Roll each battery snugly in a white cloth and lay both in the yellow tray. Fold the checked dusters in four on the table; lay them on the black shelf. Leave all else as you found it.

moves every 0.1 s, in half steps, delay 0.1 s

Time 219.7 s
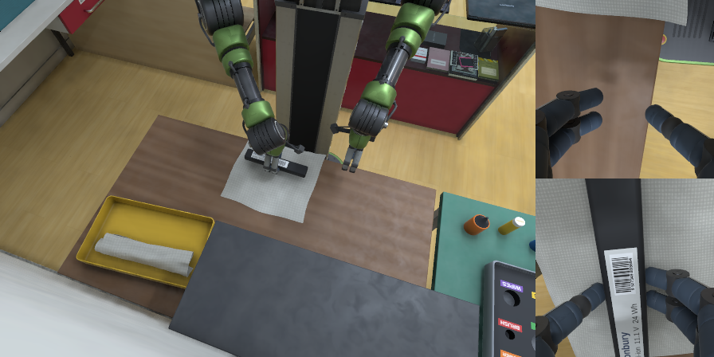C562 R504717385500600500464500407032t500476645i512524646m488524646e469627442 L560712381493598481534520592039t500528645i512472646m488472646e596617444

R504512502
Lm500499500
hold
hold
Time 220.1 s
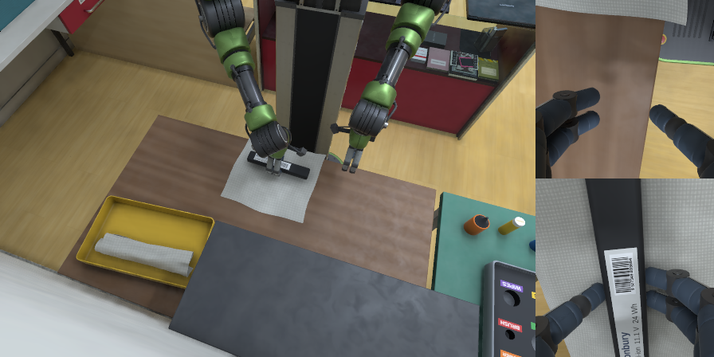C562 R505720385500600500464500407032t500476645i512524646m488524646e470627441 L560712381493598481534520592044t500531645i512470646m488470647e596617444

L500498500498500500500
R500502500
R500506500
R500508500
R500510500
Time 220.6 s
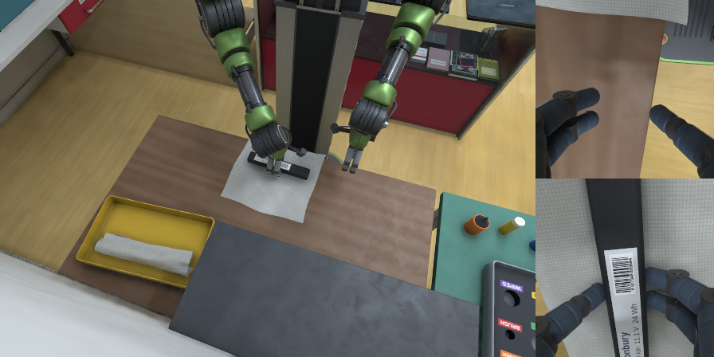C562 R505721385500600500464500407032t500476645i512524646m488524646e470627440 L560711381493598481534521592044t500531645i512470646m488470647e596617444

hold
hold
L500500502
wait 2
R498500502500498502500t500507498i500493498m500494498
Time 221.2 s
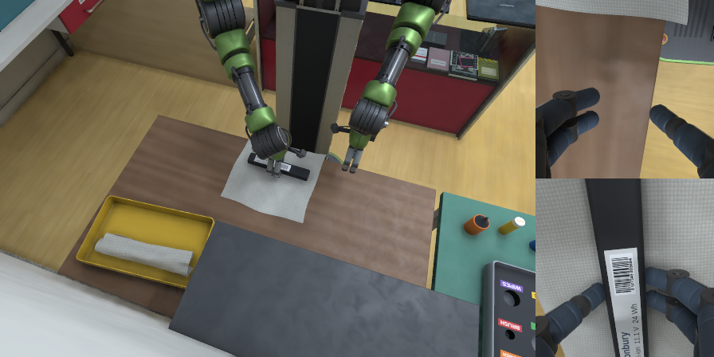C562 R505722384500600500464500407032t500476645i512524646m488524646e470627440 L560711381493598481534521592044t500531645i512470646m488470647e596617444

Rt500499500i500499500m500499500
Rt500499500i500502500m500502500
R500500502500500500500t500498500i500503500m500503500
Rt500497500i500504500m500504500
Rt500494500i500505500m500505500
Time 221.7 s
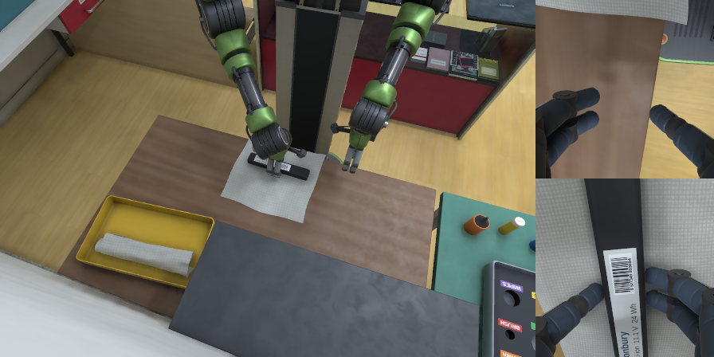C562 R505722385499600500465500406036t500473645i512526646m488526646e470627439 L560711381493598481534521592044t500531645i512470646m488470647e596617444

hold
Ri500503500m500503500
hold
hold
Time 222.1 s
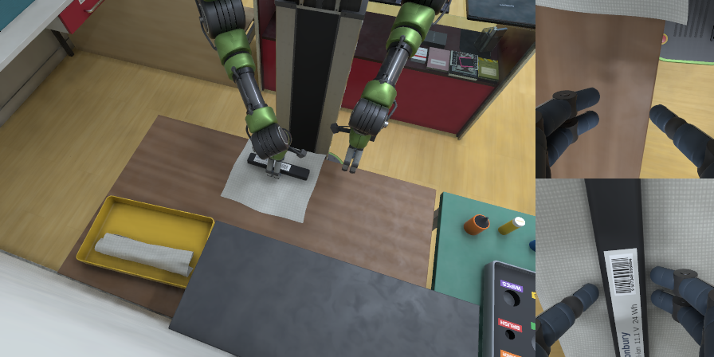C562 R505722385500600500465500406047t500468645i512531646m488531646e470627439 L560711381493598481534521592044t500531645i512470646m488470647e596617444

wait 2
R500492502 L498500502
R500482502498500500500 L498500504498498500500
R498470502496500500500 L496500508
R498462502494500502500 L494500512496498502500
R498460504492500502500 L490502516494500502500
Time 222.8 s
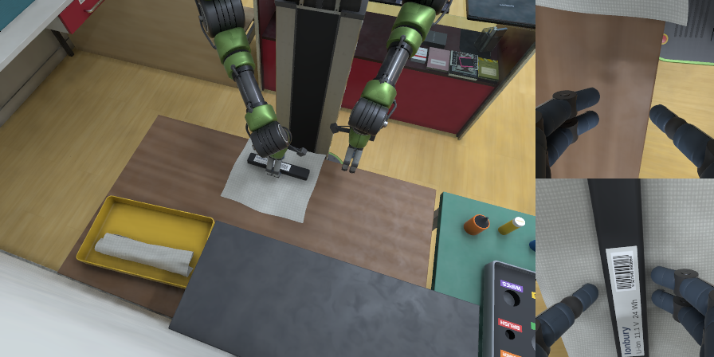C562 R505720385500600499465499406047t500468645i512531646m488531646e470627441 L560712381493598480533521592044t500531645i512470646m488470647e597617444

R496464506492500502500 L488504518490500504500
R494474510490500504500 L482504520490500504500
R490486516488500504500 L480504522490500504500
R486496526486500504500 L474504522490500504500
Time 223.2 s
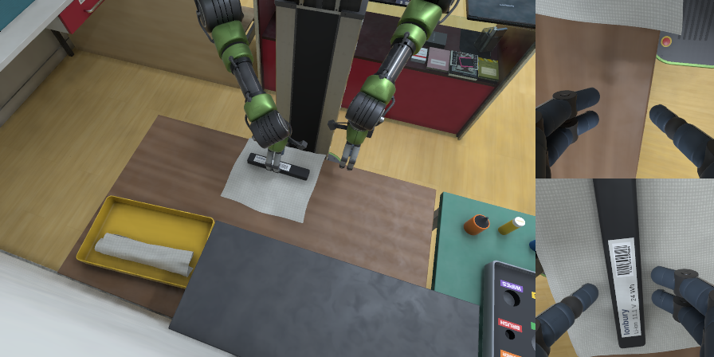C562 R505714385498600495465495407047t500468645i512531646m488531646e468627446 L558712384492597476532526591044t500531645i512470646m488470647e602616444

R483500536484500506500 L470506525488500504500
R477500544482500506500 L466506525488500504500
R473502552480500506500 L464508527488500506500
R471502557478498508500 L462508527488500506500
